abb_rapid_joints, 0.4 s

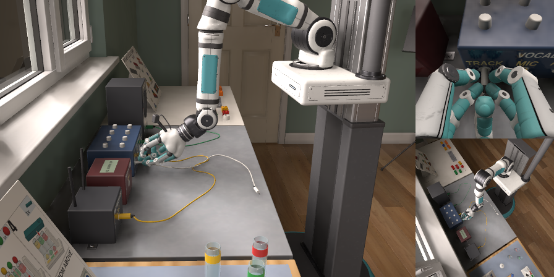R joints -12 59 119 19 -50 143, 628 60 784, 79 -8 -61, -55 -54 -64, 21, tips 0 -26 147, 23 -7 147, 7 4 145, 12 -17 93, -7 -6 146. Torso joints 721. Base. Camera 625 1408 1357, -14 -93 -35, -99 15 1
MoveAbsJ [-12.2,58.6,119.0,18.7,-50.4,142.8], vmax, fine, tool0;
g_MoveTo 21.0;
Set_thumb [0.0,-26.4,146.7];
Set_index [23.0,-7.5,146.7];
Set_middle [7.2,4.4,145.2];
Set_ring [12.1,-16.8,93.0];
Set_little [-7.4,-5.7,146.1];
Set_torso [721.1];
Set_base [0.0,0.0,0.0];

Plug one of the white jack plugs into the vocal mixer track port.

MoveAbsJ [-12.5,58.9,119.5,18.8,-52.1,143.3], vmax, fine, tool0;
g_MoveTo 16.8;
Set_index [22.9,-7.5,146.8];
Set_middle [-1.6,3.7,143.1];
Set_little [-3.3,2.9,142.6];
Set_base [0.6,-0.1,0.0];
